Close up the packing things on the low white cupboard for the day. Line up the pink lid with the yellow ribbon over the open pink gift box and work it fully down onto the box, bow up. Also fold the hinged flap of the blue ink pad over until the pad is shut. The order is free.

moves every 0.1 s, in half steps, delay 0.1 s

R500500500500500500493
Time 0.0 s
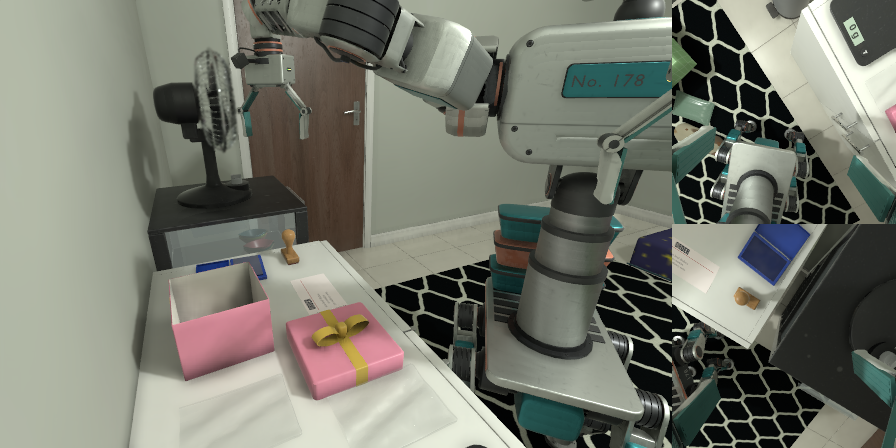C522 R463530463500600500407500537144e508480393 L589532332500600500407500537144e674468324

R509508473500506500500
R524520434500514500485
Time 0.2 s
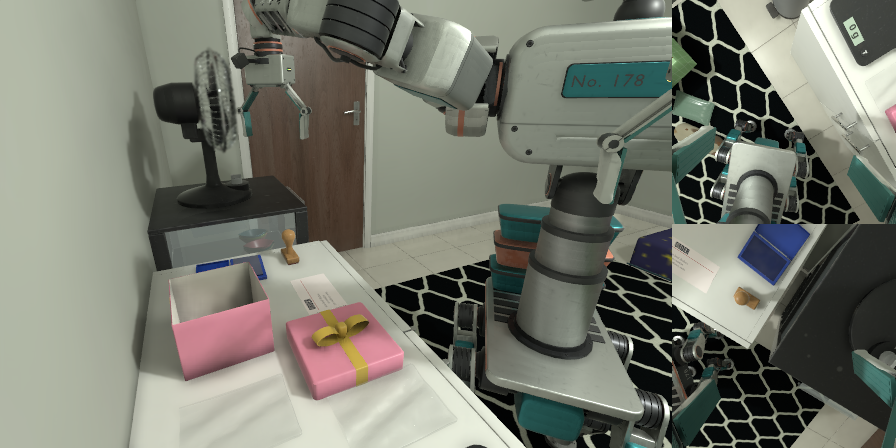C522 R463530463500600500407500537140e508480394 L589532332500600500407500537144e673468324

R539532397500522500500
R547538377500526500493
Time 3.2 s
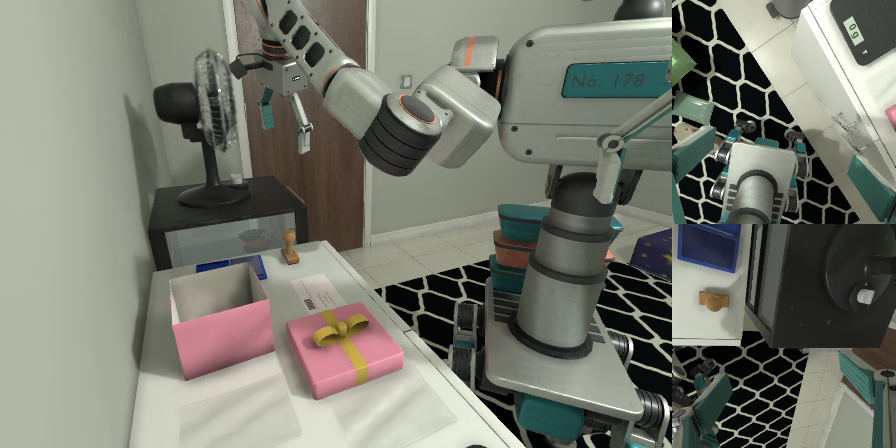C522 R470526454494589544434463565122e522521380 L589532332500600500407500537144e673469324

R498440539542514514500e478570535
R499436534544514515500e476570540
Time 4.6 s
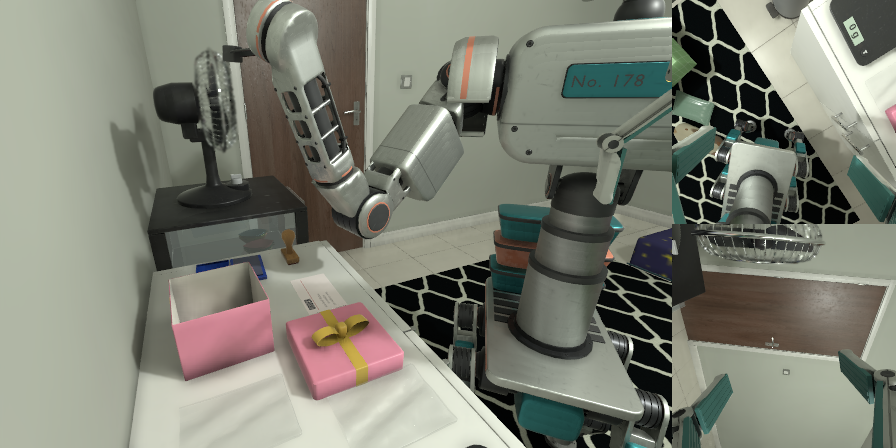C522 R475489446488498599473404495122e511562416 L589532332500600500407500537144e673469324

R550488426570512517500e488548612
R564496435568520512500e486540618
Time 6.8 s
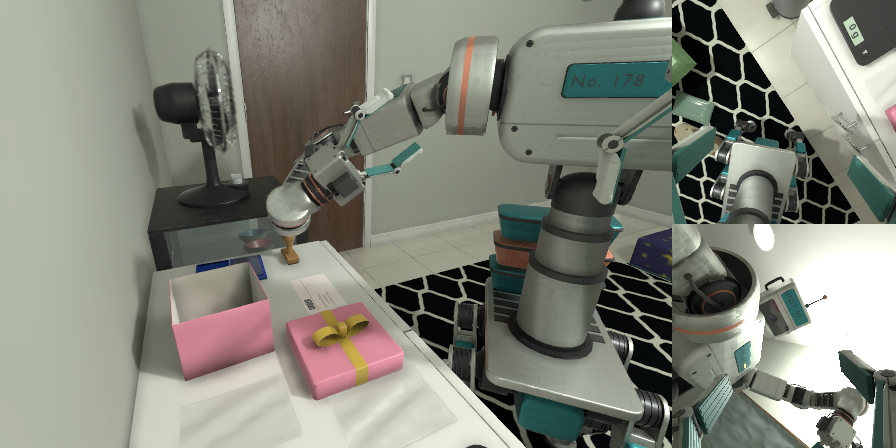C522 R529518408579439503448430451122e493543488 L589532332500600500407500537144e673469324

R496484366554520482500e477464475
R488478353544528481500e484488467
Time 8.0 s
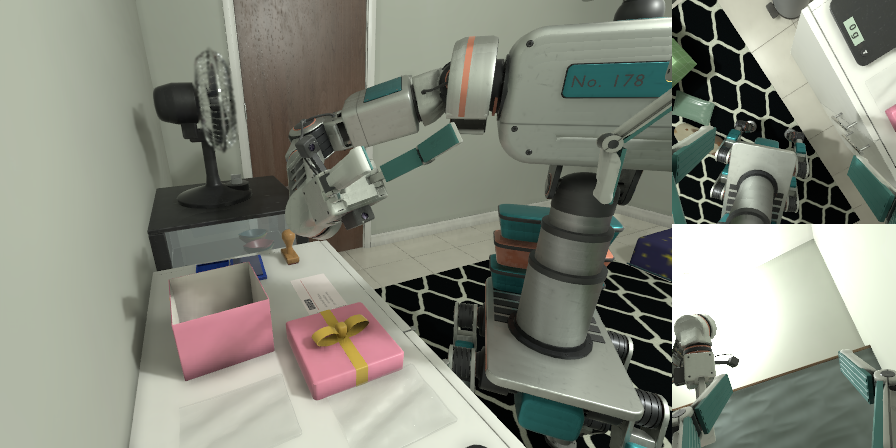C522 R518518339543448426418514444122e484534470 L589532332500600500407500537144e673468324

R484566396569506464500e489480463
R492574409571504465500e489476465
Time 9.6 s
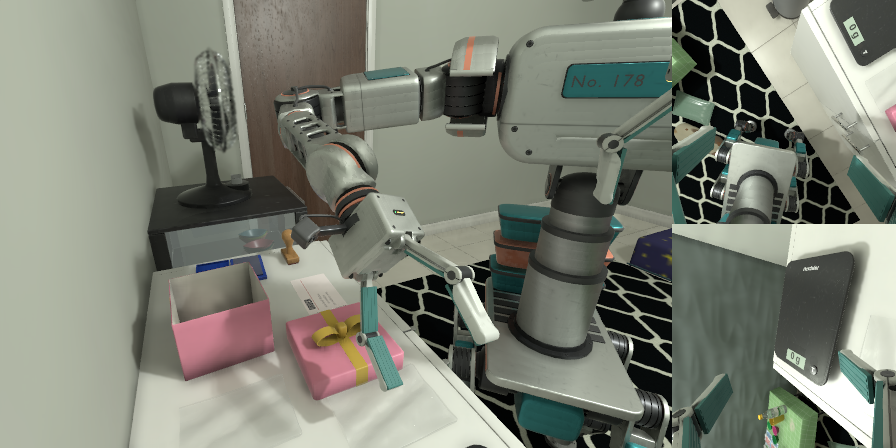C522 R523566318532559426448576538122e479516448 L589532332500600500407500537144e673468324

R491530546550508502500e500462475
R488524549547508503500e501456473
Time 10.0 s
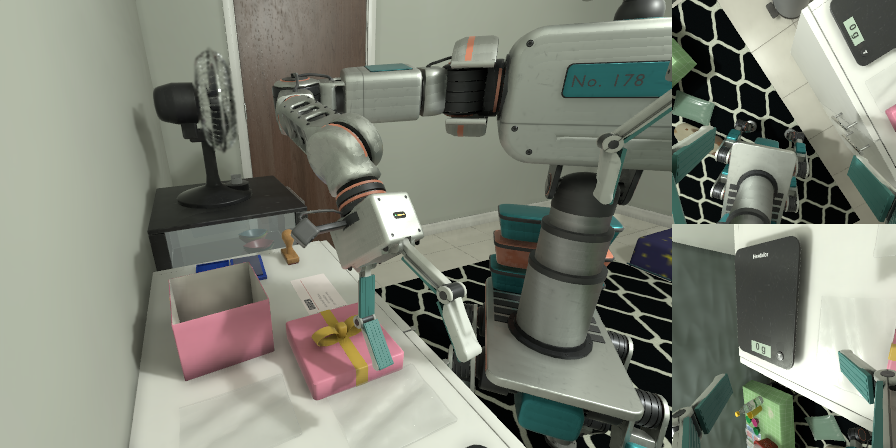C522 R521571326529577443449563559122e479510444 L589532332500600500407500537144e673468324

R479508552539510509500e502460482
R476502553537510508500e503460484
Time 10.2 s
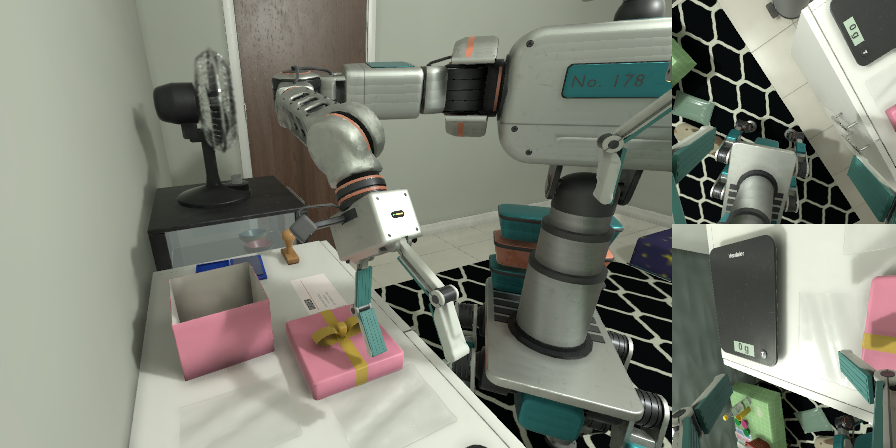C522 R520572330526584452450554568122e479507442 L589532332500600500407500537144e673469324

R474500553537510510500e503462484
R471494549535510509500e504462489
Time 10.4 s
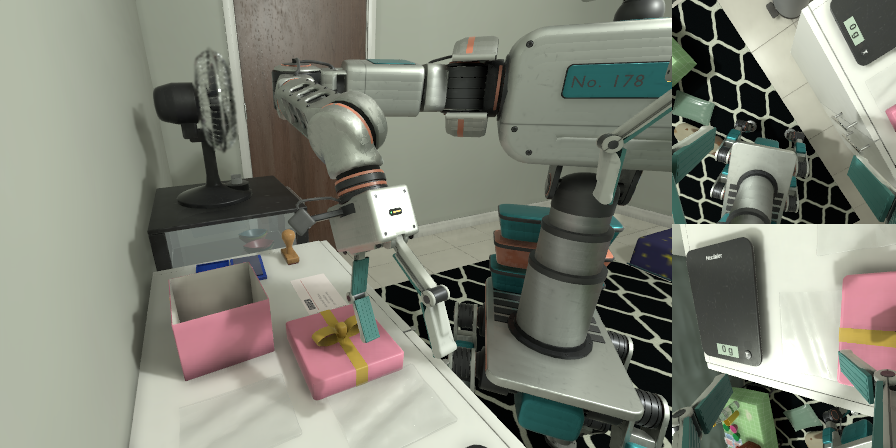C522 R518573335522589460451546574122e479503441 L589532332500600500407500537144e673469324

R471490549532508511500e504464487 L500500500
R472488547530508510500e504466487
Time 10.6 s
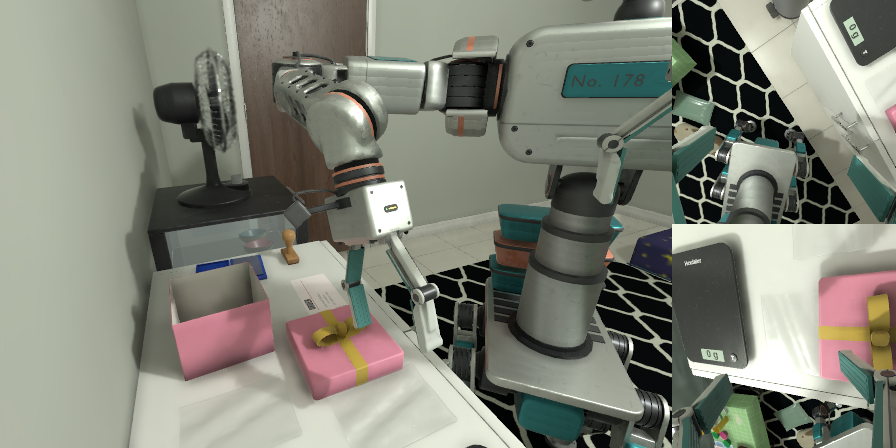C522 R515572339519593468452537580122e480501440 L589532332500600500407500537144e673468324

R472486546528508511500e504466493
R471486543524508510500
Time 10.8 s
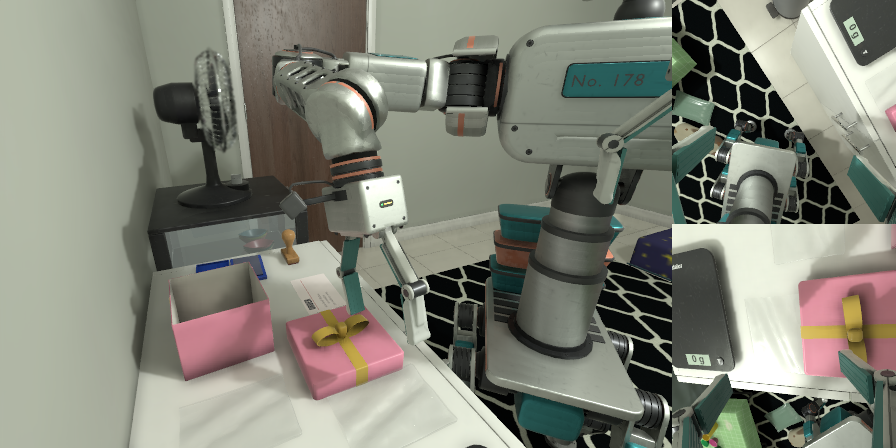C522 R513571343516596475453529583122e480498439 L589532332500600500407500537144e673468324

R472482539522508511500
R474484540520508511500
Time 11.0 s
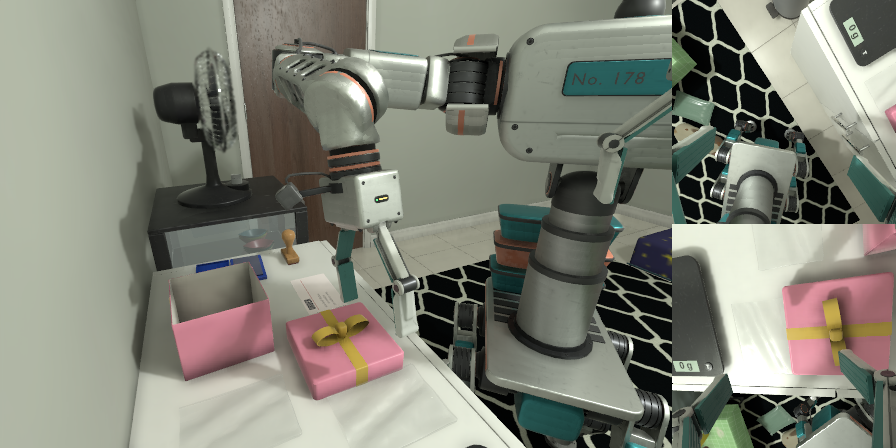C522 R510569347511598483455521587122e481494439 L589531332500600500407500537144e673468324

R476484534520508511500
R477484530518506510500
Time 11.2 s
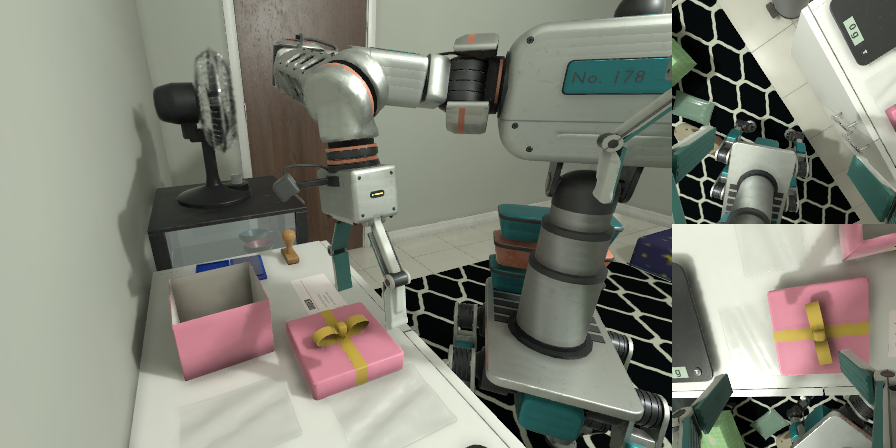C522 R508568349509599486456516588122e481493439 L589532332500600500407500537144e673468324

R480482529516506509500e504474495 Le499500502
R480484527512506508500e505474497
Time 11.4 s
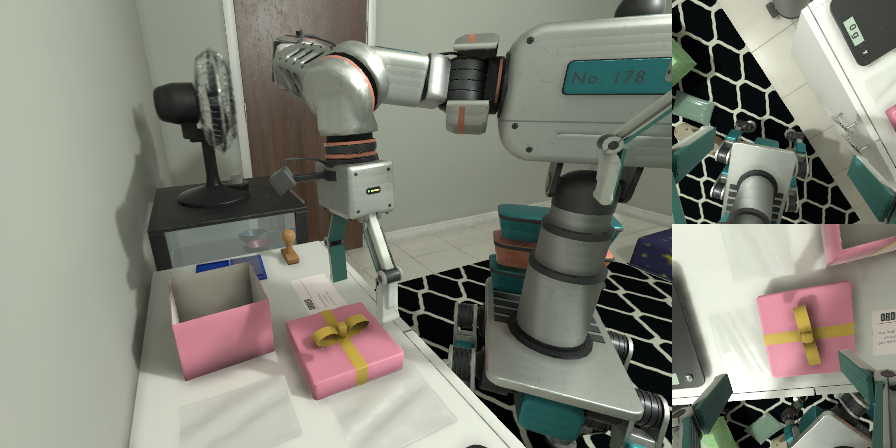C522 R507567352506599491457511590122e481492439 L589532332500600500407500537144e673468324

R482486522511506506500e504476499
R484486518511504506500e502486501
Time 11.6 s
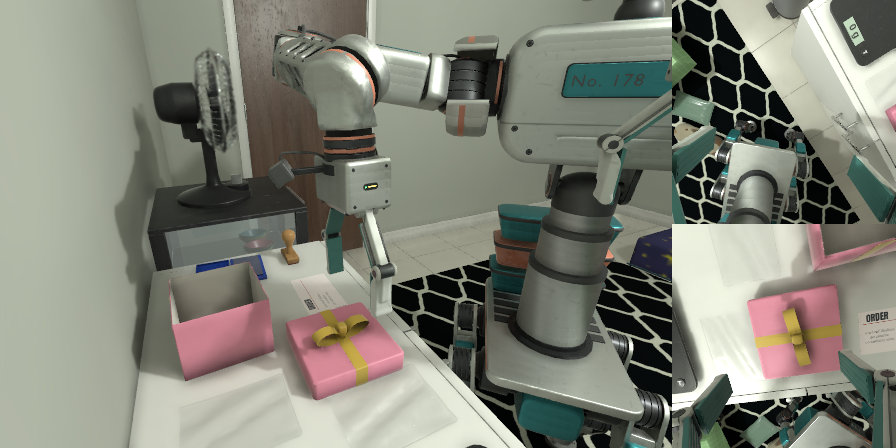C522 R505566354504600494458507591122e481490439 L589532332500600500407500537144e673468324

R488488517509502505500e503488497
R491492514507502504500
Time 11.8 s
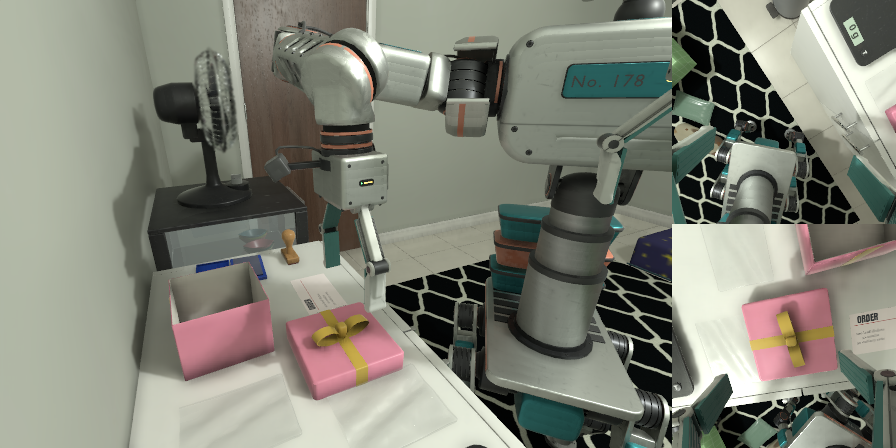C522 R504565356502600497459504591122e482488439 L589531332500600500407500537144e673468324

R493494508505502504500
R494496504
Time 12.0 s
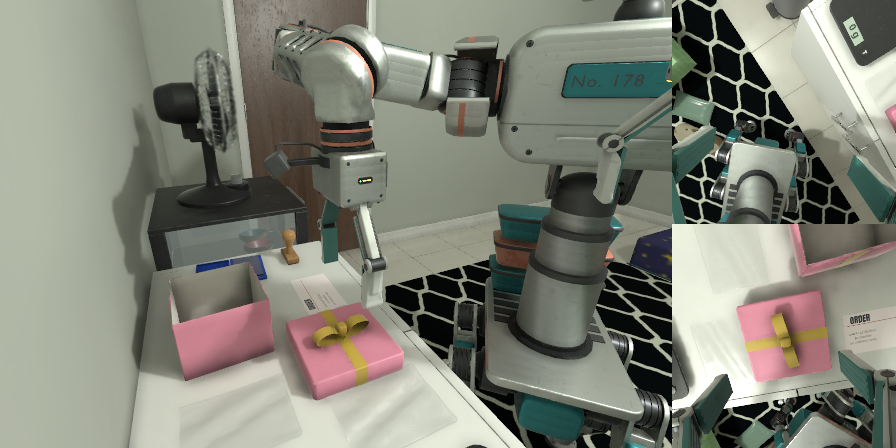C522 R503564357501600499460501592122e482487438 L589532332500600500407500537144e673468324

hold
hold
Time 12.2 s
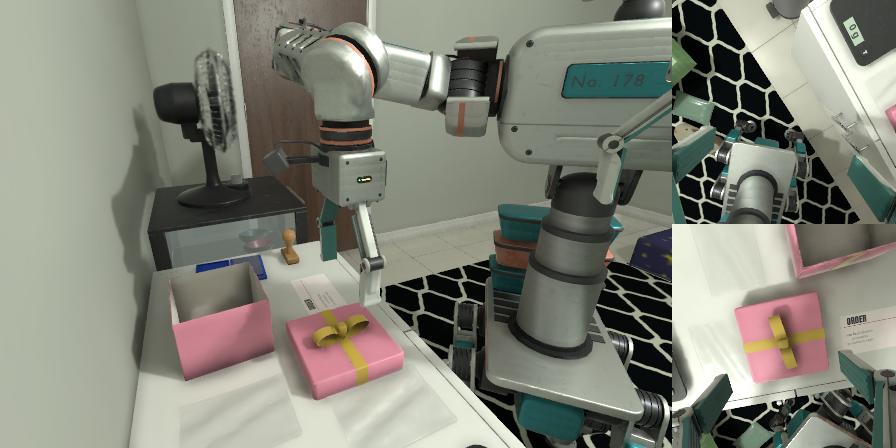C522 R503564357500600500460500592122e482487438 L589532332500600500407500537144e673468324

R500500500
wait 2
R496534499500500500464
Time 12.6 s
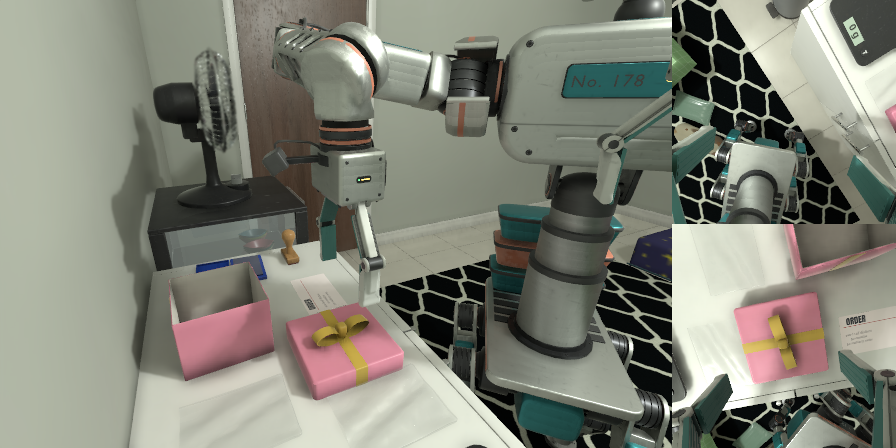C522 R502563357500600500460500592122e482487438 L589532332500600500407500537144e673468324

R493568496500502500460
R491598495500502500460
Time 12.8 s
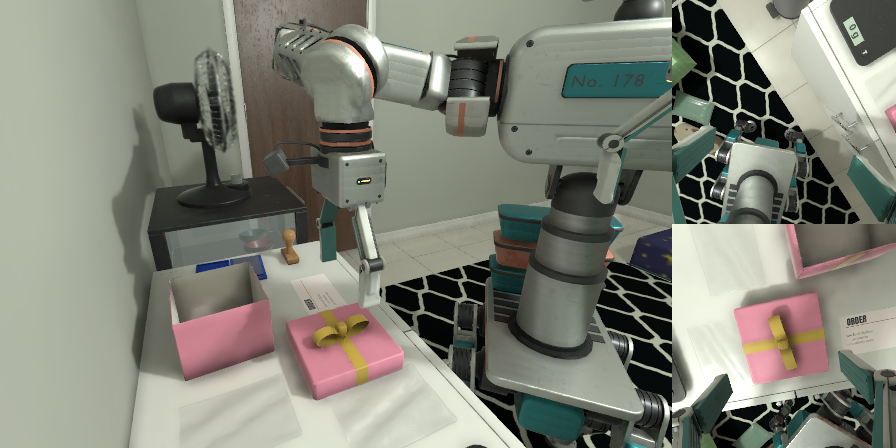C522 R502568357500600500460500592119e482489438 L590532332500600500407500537144e673468324

R489600494500502500460
R492586497500500500460
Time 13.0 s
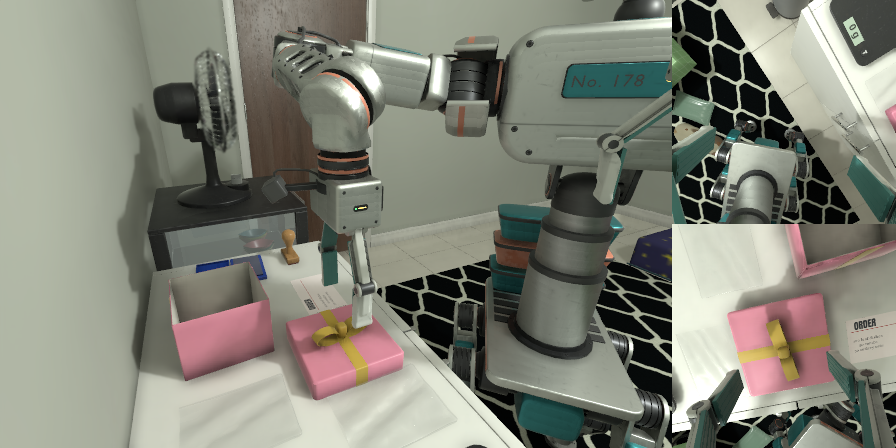C522 R501574357500600500461500592086e482490437 L589532332500600500407500537144e673468324

R496568499500500500460
R498544499498500499460
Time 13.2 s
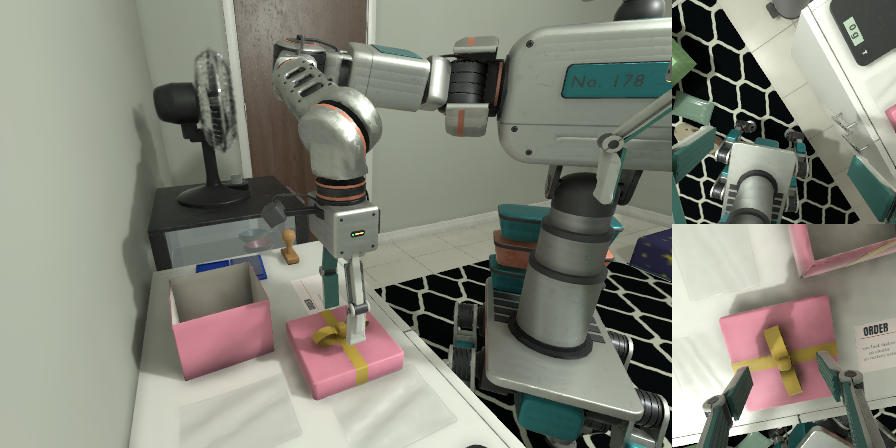C522 R501581356500600501461499592068e481494435 L589532332500600500407500537144e673468324

R498526499497500501478
hold
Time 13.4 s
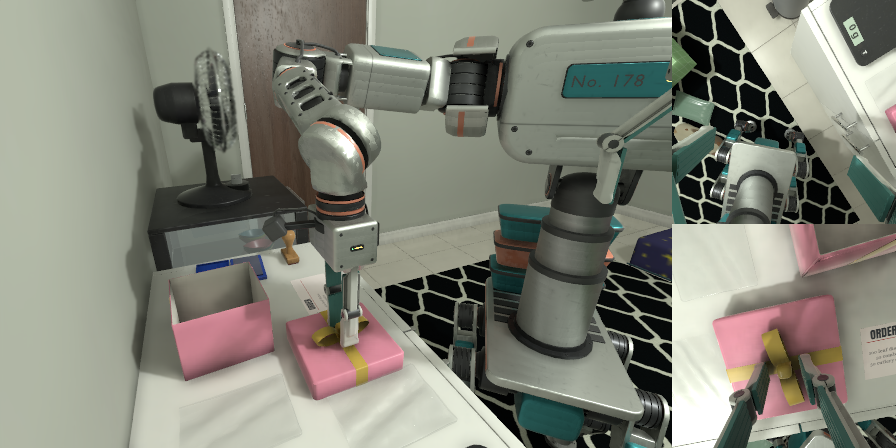C522 R501585356500600500461500592035e481496435 L589532332500600500407500537144e673468324

hold
R502502501500500500500
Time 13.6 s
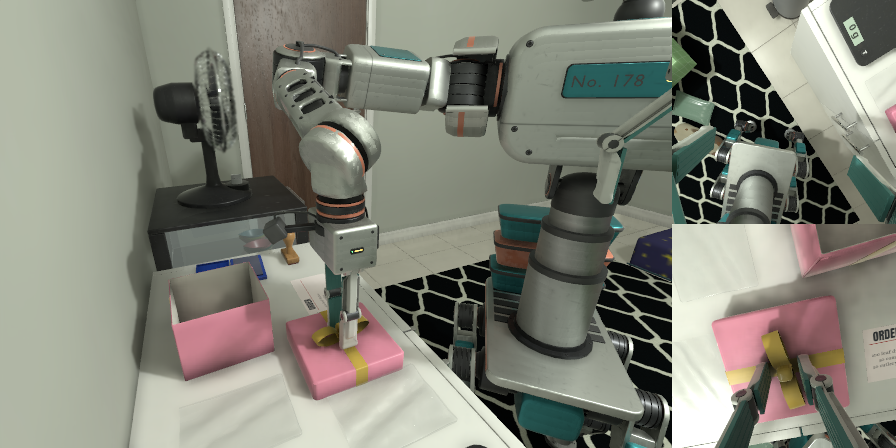C522 R501586356500600500461500592034e481496435 L589532332500600500407500537144e674468324

R500502500500500500480
hold
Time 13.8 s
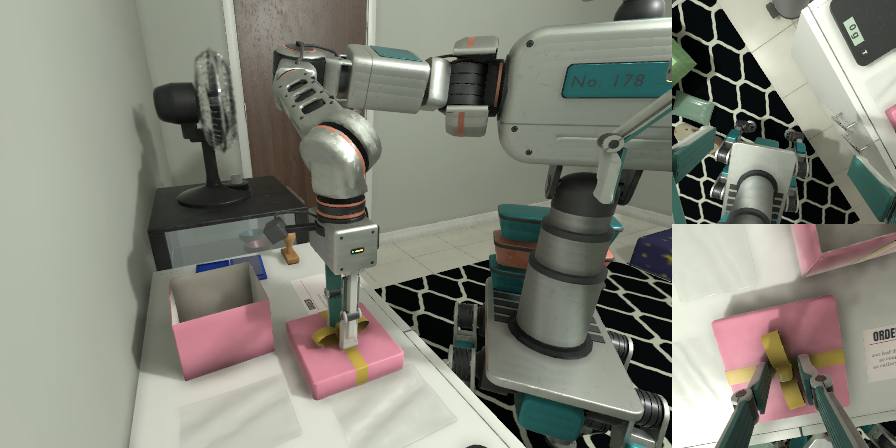C522 R501586356500600500461500592021e481496435 L589532332500600500407500537144e673468324

R500500500
hold
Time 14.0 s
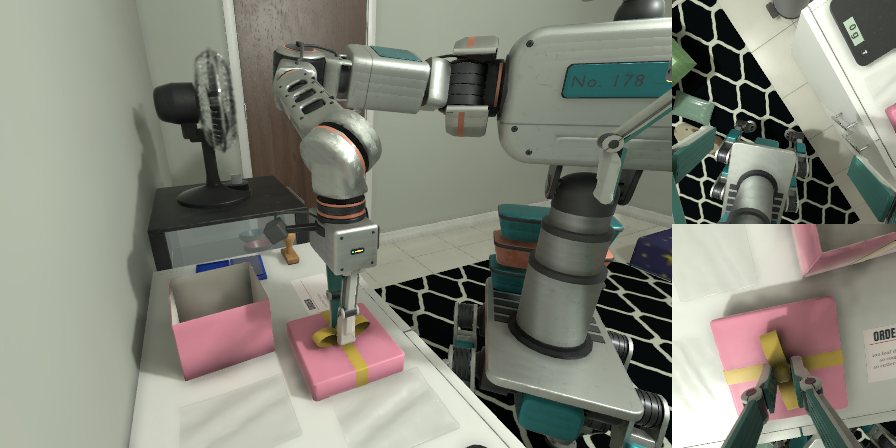C522 R501586356500600499461500592017e481496435 L589532332500600500407500537144e673468324

hold
R500500500502500501496
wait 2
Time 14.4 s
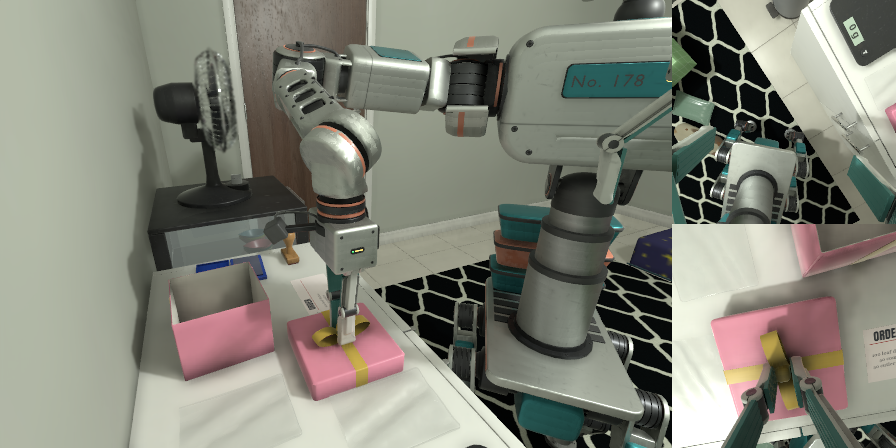C522 R501586356500600500461500592017e481496435 L589532332500600500407500537144e673468324

hold
R504456501
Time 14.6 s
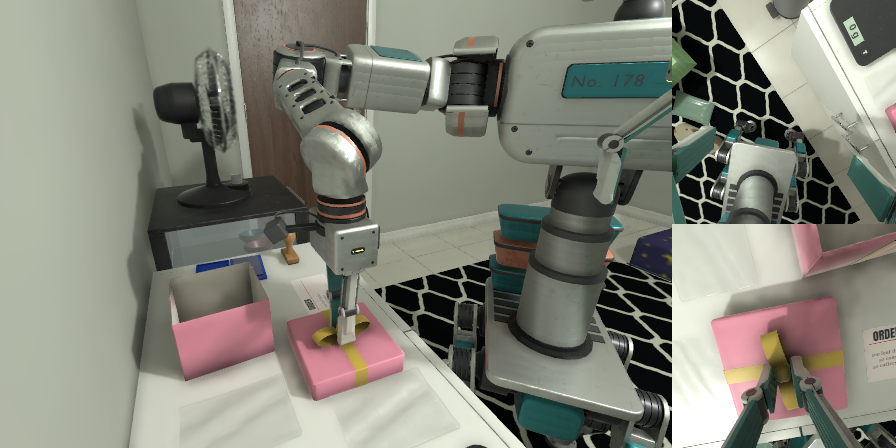C522 R501586356500600500461500592017e481496435 L589532332500600500407500537144e673468324

R506410500
R501370498500492500500
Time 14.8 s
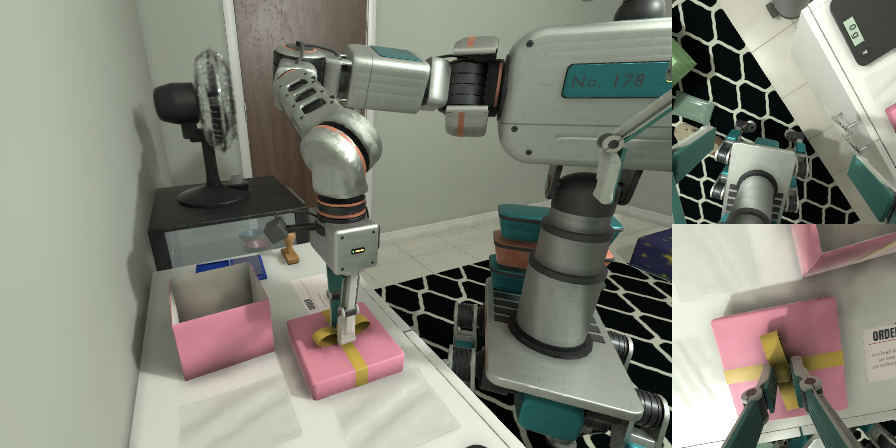C522 R501585356500600500461500592017e481496435 L589532332500600500407500537144e673468324

R489362503501484503500
R462374506503476505500
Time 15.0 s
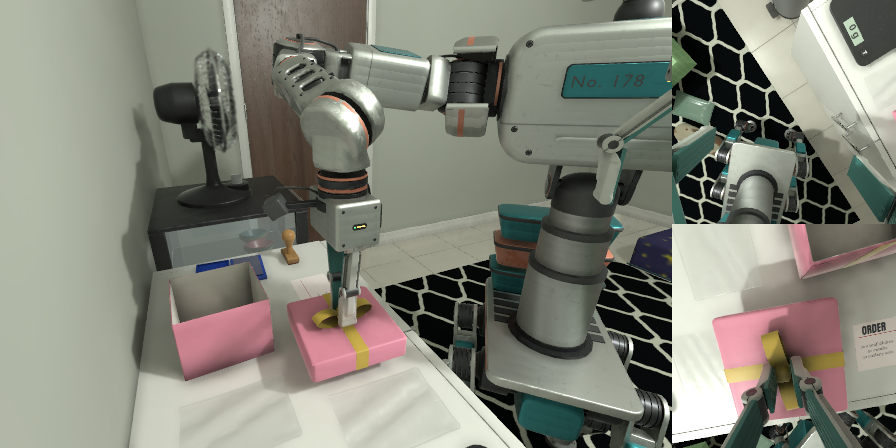C522 R501572356499600499459500591017e481490437 L589532332500600500407500537144e673468324

R434394508504474506500
R405426513506472506500
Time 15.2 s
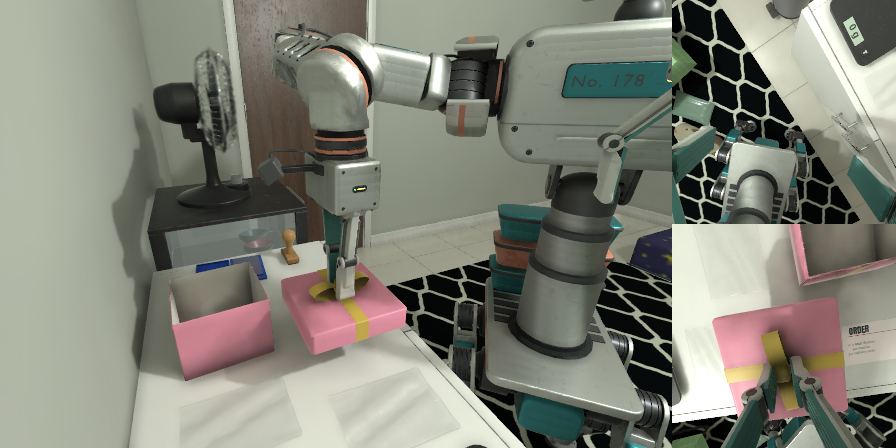C522 R499564357498600500455500589017e482488438 L589532332500600500407500537144e673468324

R390458514506466506500e498494518
R411484513505436504500e496508513
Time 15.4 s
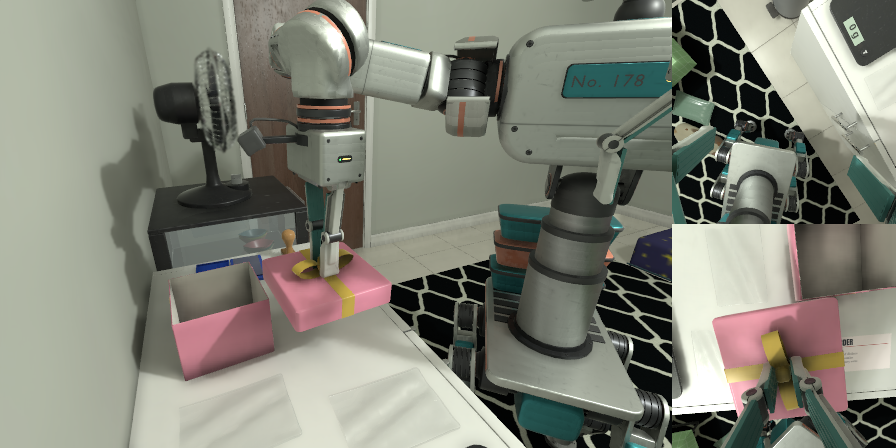C522 R490555358497600501446497584017e481486441 L589532332500600500407500537144e673468324

R449496506506400502500
R483500501506372500500
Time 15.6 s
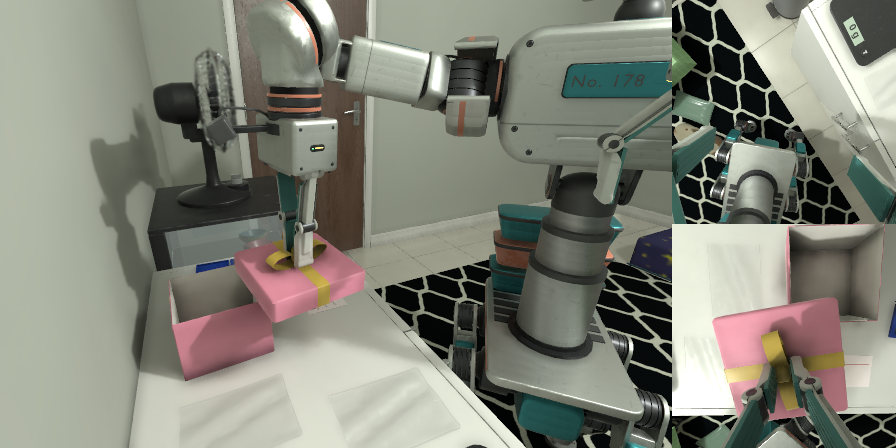C522 R484554359496600502438496578017e481487441 L589532332500600500407500537144e674468324

R498500499506360500500
R500500500507356498500
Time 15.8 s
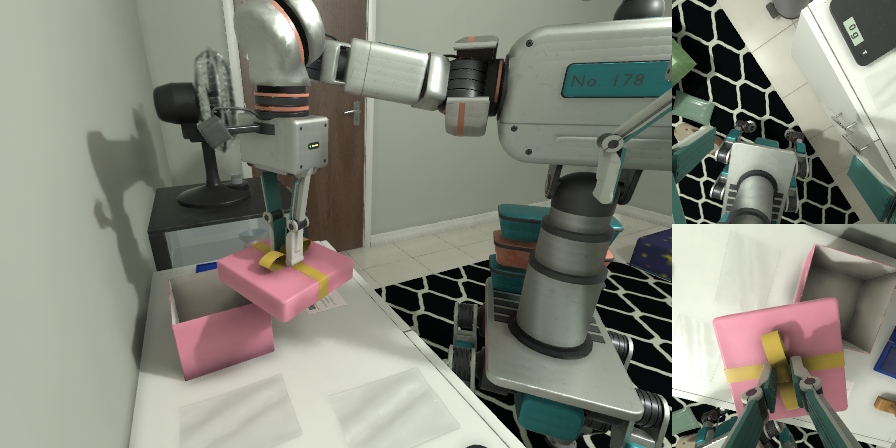C522 R482554359495600502410494544017e481489442 L589532332500600500407500537144e674468324

R493502502507362498500
R458502507506392500500
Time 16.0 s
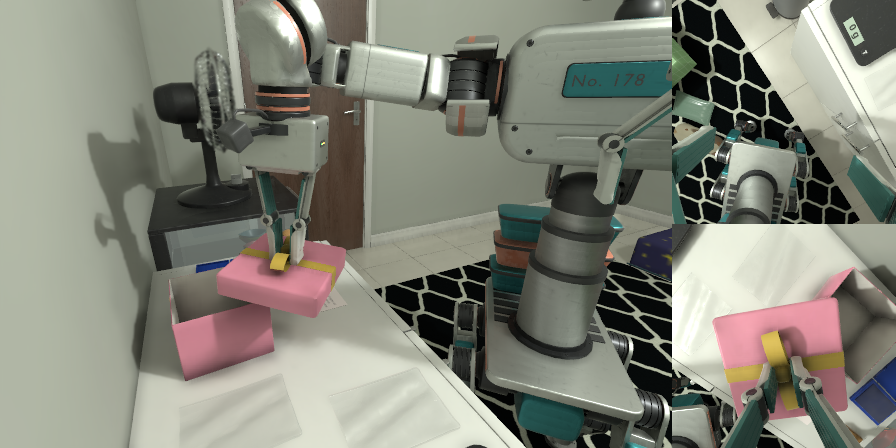C522 R482554359495600502401494515017e481491442 L589532332500600500407500537144e673468324

R423504510506430502500
R423504510503466503500
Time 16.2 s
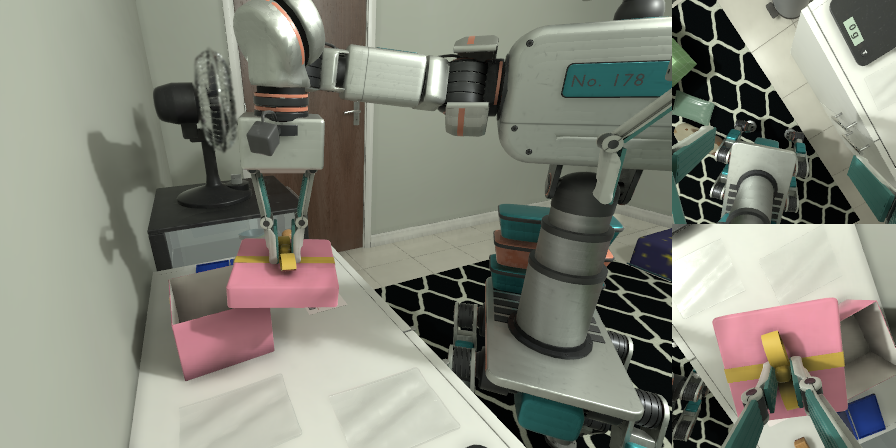C522 R480554359494600502402495479017e480493442 L589532332500600500407500537144e673468324

R451504507
hold
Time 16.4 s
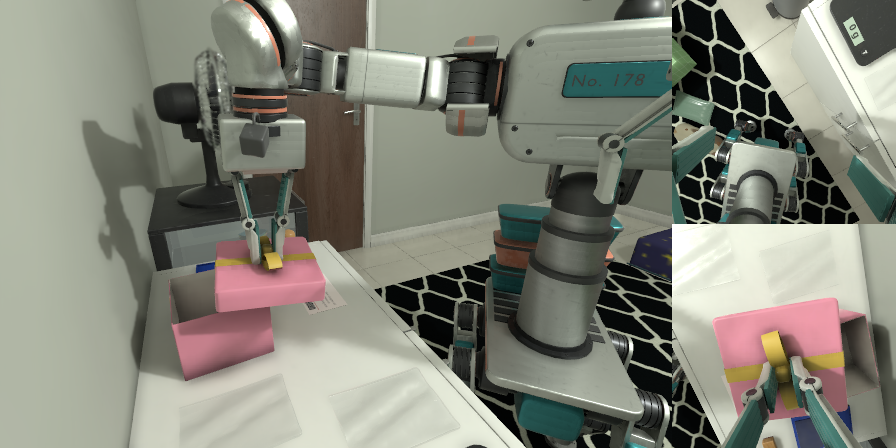C522 R471555360494600502406495465017e480495443 L589532332500600500407500537144e674468324

hold
hold
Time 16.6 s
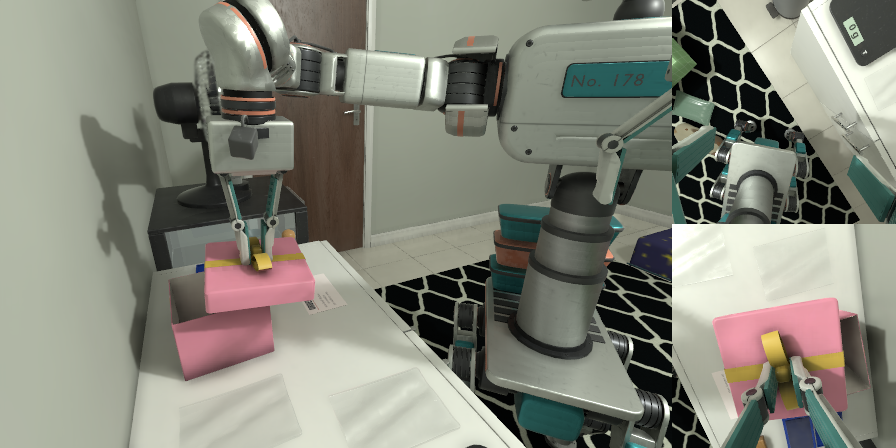C522 R470555360493600502407494464017e480495443 L589532332500600500407500537144e674468324

hold
R456508506503486497500
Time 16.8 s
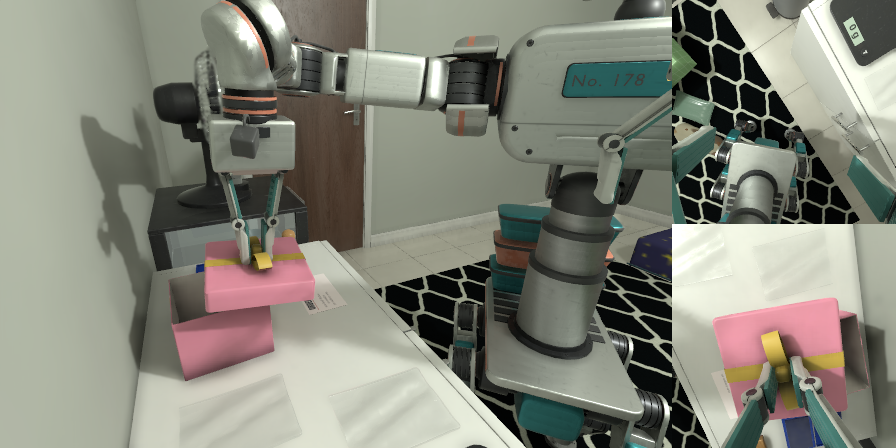C522 R470555360493600502407494464017e480495443 L589532332500600500407500537144e674468324

R416514512506472496500
R404526517506474496500
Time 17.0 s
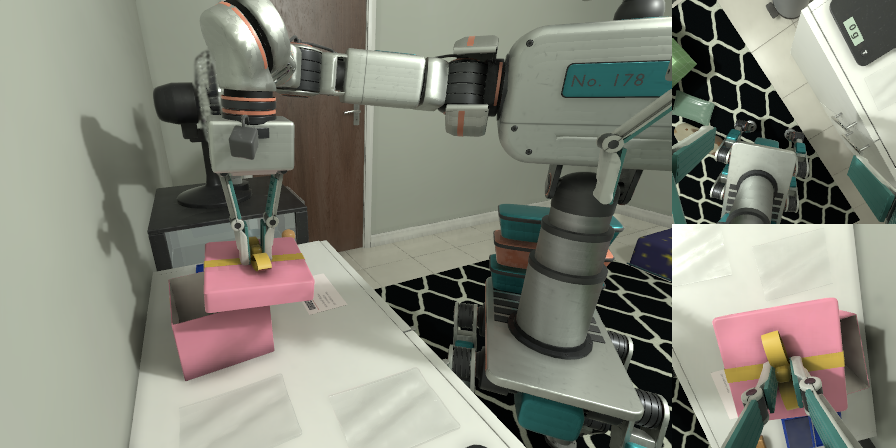C522 R470555360493600502407494463017e480495443 L589532332500600500407500537144e673468324

R425534515
R456528513
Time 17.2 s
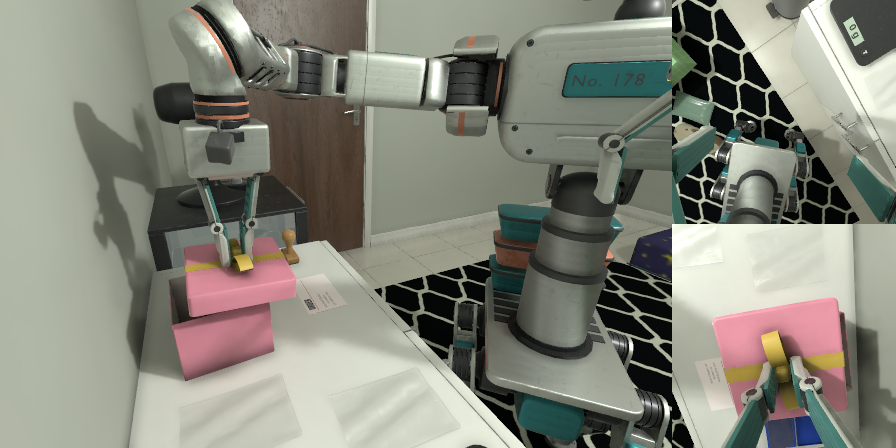C522 R461557362495600504411498454017e480496442 L589532332500600500407500537144e674468324

R472518510499498502500
R476510509
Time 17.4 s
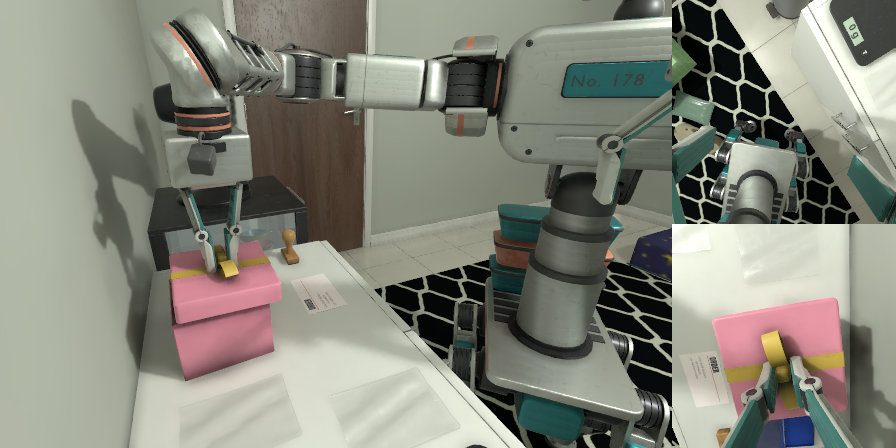C522 R456559363495600504412498453017e480498442 L589532332500600500407500537144e674468324

R477508507
R481508506499500496500
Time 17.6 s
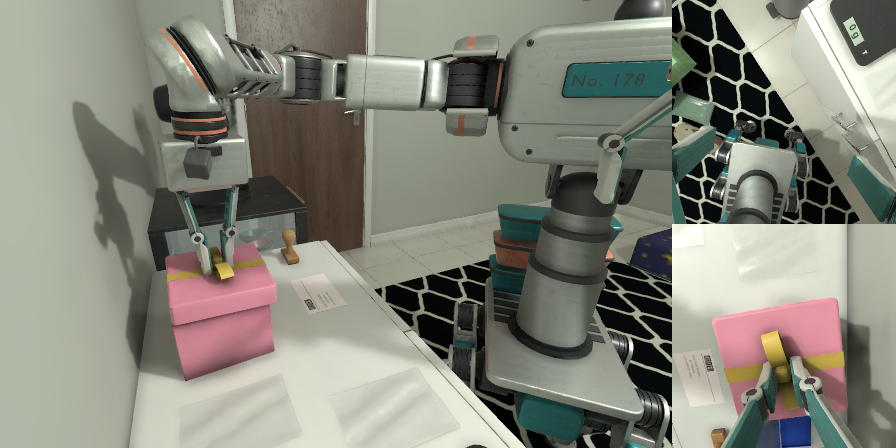C522 R454560364495600504412497452017e480499442 L589532332500600500407500537144e674468324

R486510504497500491500
R490516505496500488500e498502499
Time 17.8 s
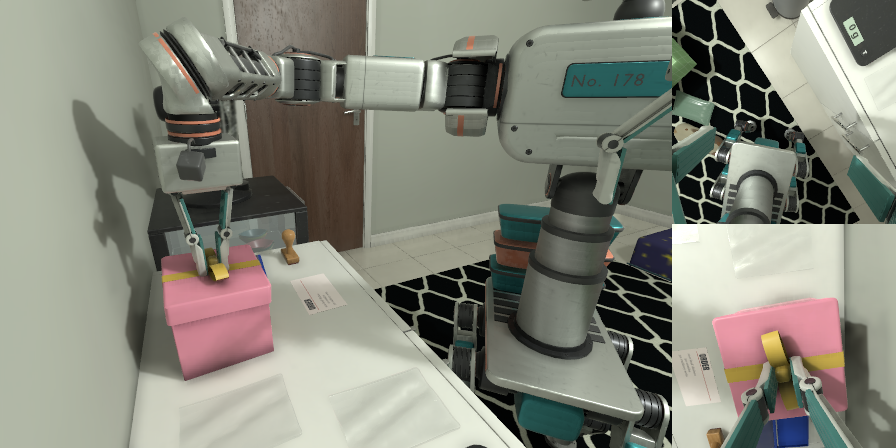C522 R452561364496600504412498452017e480499442 L589532332500600500407500537144e673468324

R492522504496500488500
R495528503497500491500
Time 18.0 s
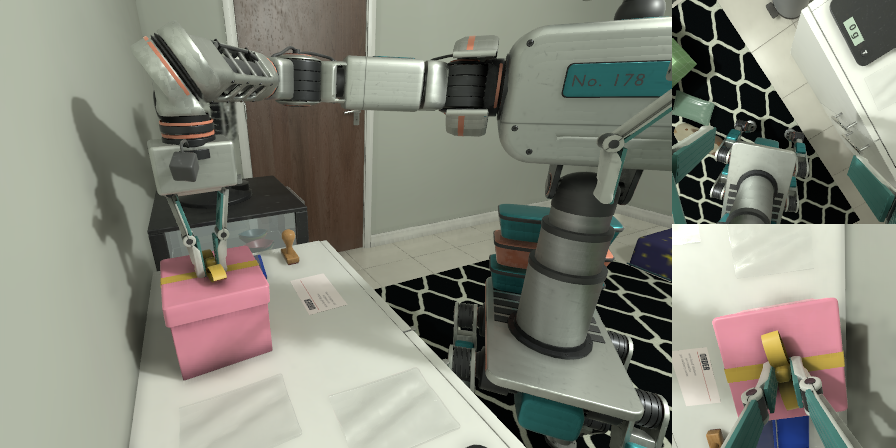C522 R452562364499600503412500452017e479499442 L589532332500600500407500537144e673468324

R498530499
R500532500
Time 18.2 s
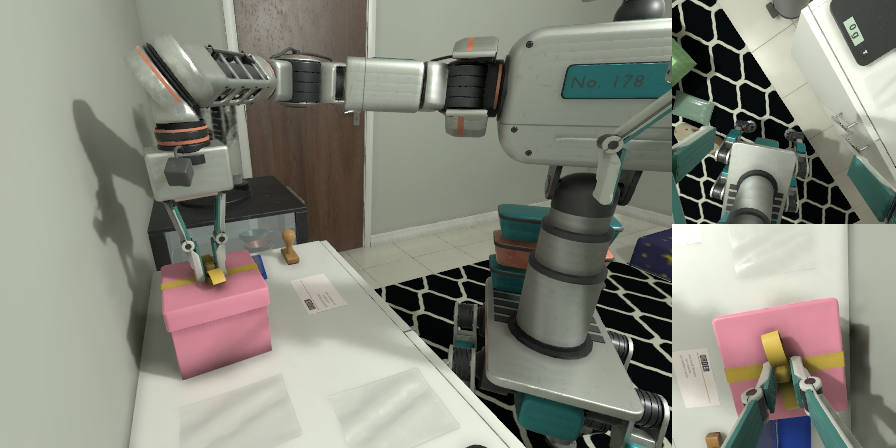C522 R451564365502600502412503452017e479500443 L589532332500600500407500537144e673468324

R502530501498500499500
R500520500
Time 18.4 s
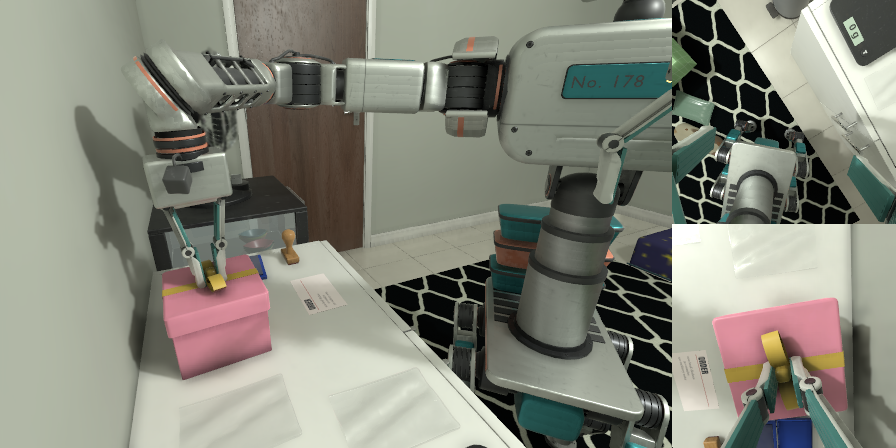C522 R451567365503600502412504452017e479501442 L589532332500600500407500537144e674468324

hold
R500508500501500498500
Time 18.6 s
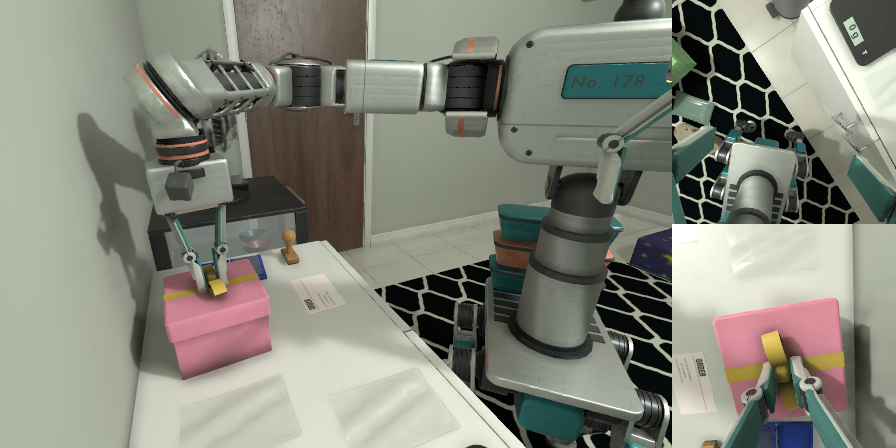C522 R451568365503600501412503452017e479501443 L589532332500600500407500537144e673468324

hold
hold
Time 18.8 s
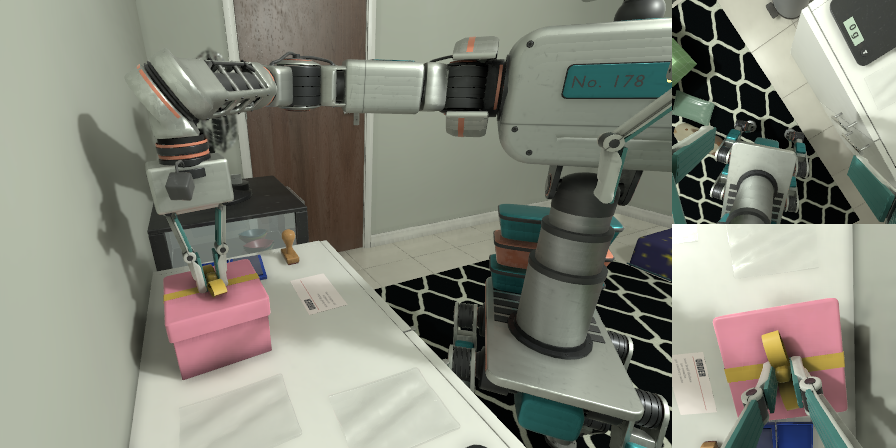C522 R451568365503600501412503452017e479501443 L590532332500600500407500537144e674468324

hold
R500508500500500500510
R500508500500500500504
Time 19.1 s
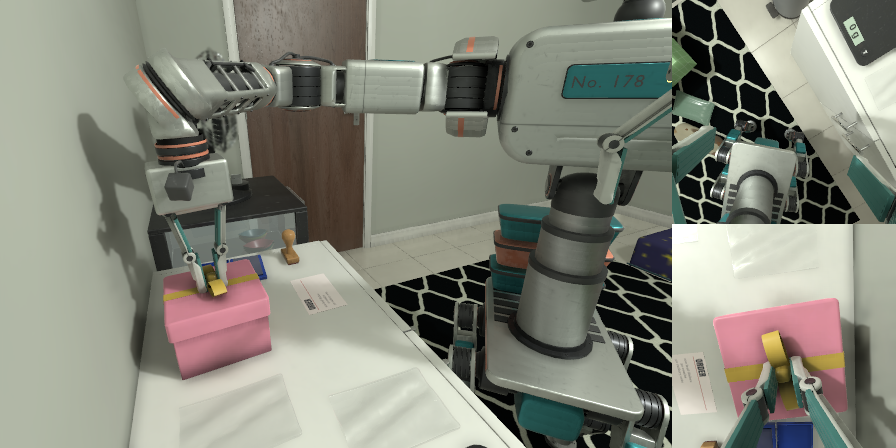C522 R451568365503600501412503452017e479501443 L590532332500600500407500537144e673468324

hold
hold
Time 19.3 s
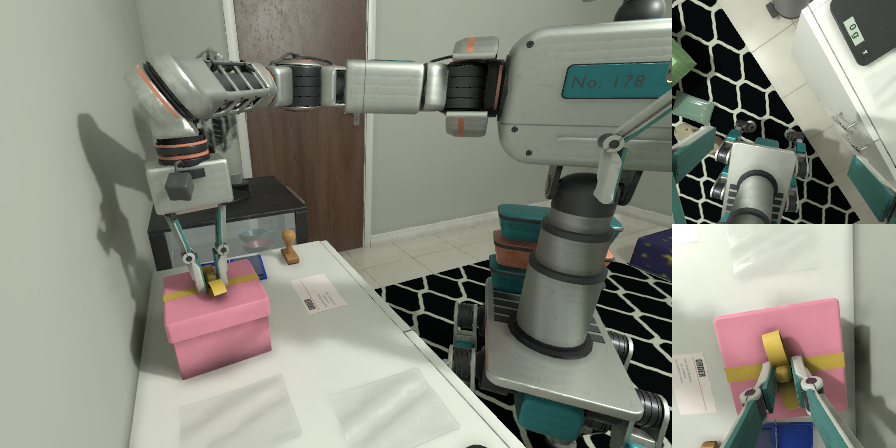C522 R451568365503600501412503452025e479501443 L590532332500600500407500537144e673468324

hold
hold
R501500503
